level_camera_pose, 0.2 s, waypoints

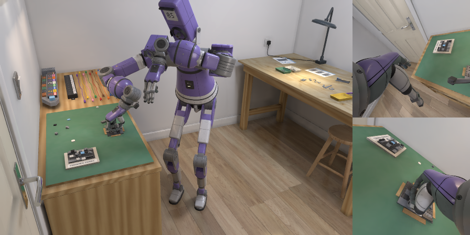R -315 754 1309, -1 100 -3, -93 -3 -37, 0, tips 17 40 103, 20 50 104, 6 43 66, -10 41 58. L -112 515 1230, 0 100 0, 31 0 95, 96, tips 15 12 123, 21 -106 124, 4 -106 125, -13 -107 122. Base. Camera 766, 0 46 89, 100 0 0
R421688577499600497407497463000t500500500i500500500m500500500r500500500 L472629558500600500531500595096t500500500i500500500m500500500r500500500 B500500500

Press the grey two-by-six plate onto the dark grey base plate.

R421689578500600500407500463000t501505500i500497500m500500505r500499505 L471629557500600500531500595096
